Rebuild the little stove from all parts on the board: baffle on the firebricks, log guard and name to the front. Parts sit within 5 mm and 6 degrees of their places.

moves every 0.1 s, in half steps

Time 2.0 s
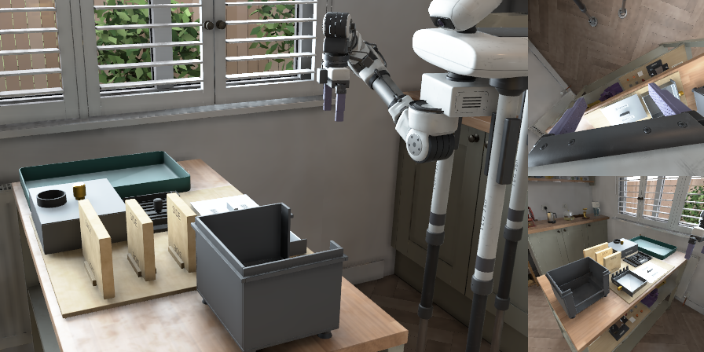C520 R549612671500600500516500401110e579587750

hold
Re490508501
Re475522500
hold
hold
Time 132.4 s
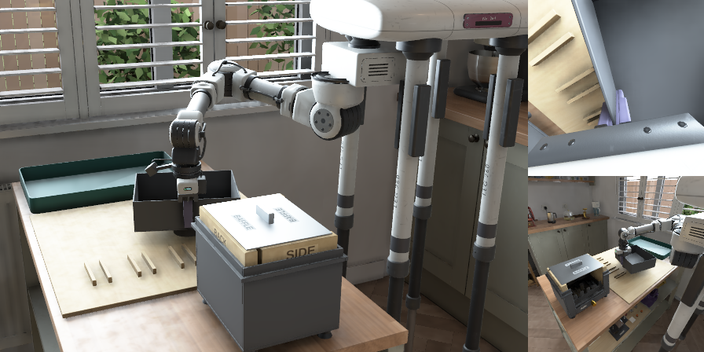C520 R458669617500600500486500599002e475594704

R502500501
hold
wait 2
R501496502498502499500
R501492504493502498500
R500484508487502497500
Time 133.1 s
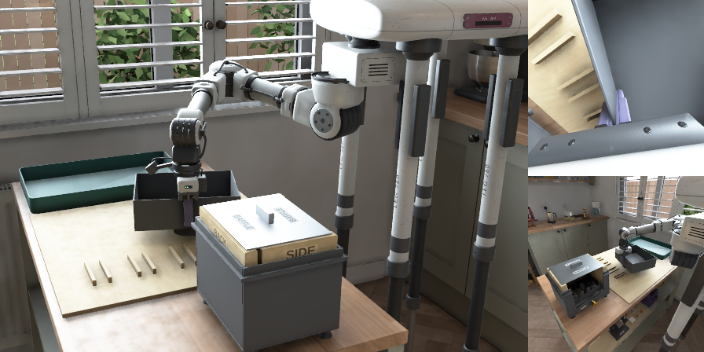C520 R458668617501600497485503599002e476595706

R499478511481500497500
R498472515474500496500
R496470518472500497500
R495472520472502497500
R495474520474500496500
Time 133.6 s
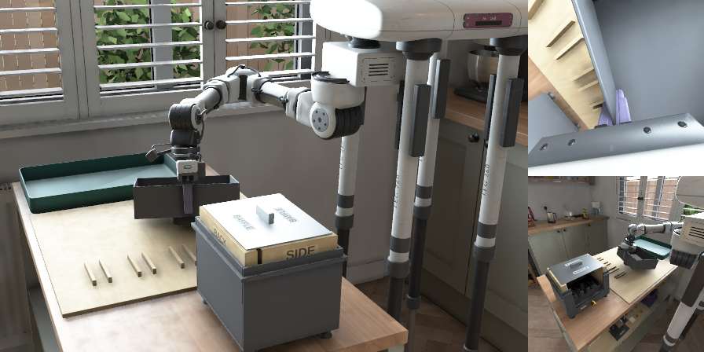C520 R457661621504597474486526595002e487601719

R495476520474500496500
R495478522477500498500
R495476522477502498500
R496474524477502498500
R496466524477500498500
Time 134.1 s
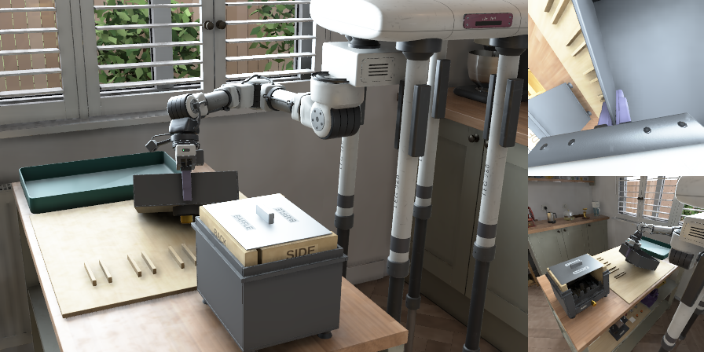C520 R456655626507589454487546588003e499610729

R496460526475500498500
R496456532470500497500
R495454536468500496500
R492454541466502497500e555562519
R493456545466502497500
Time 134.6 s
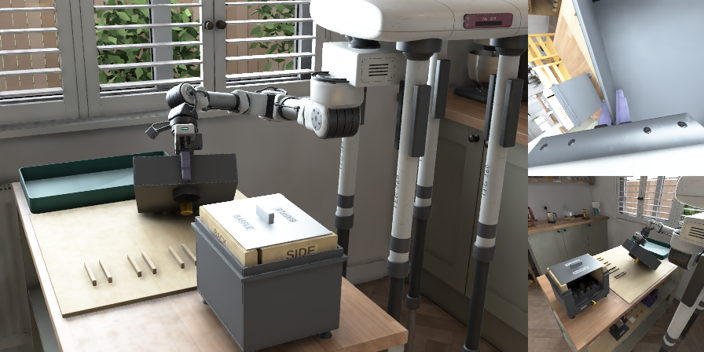C520 R455644635510574434489567573003e511621735

R492458548466502497500
R492460550464500495500
R493464552465502495500
R493470553466502497500
R491474554466502497500
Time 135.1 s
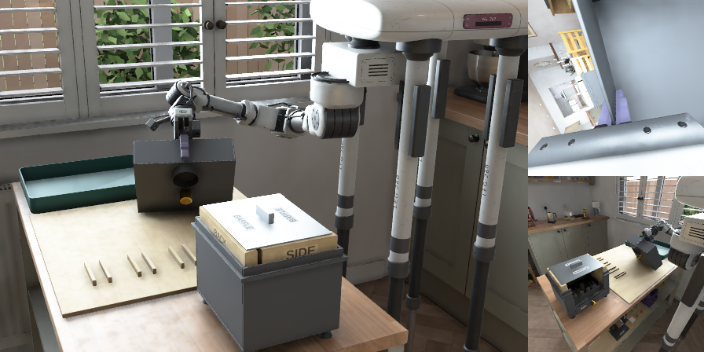C520 R453635647513551415492586550003e521634736

R492478556466502497500
R492482556468502496500
R492486556468502496500
R493492553470502496500
R493494552470502497500
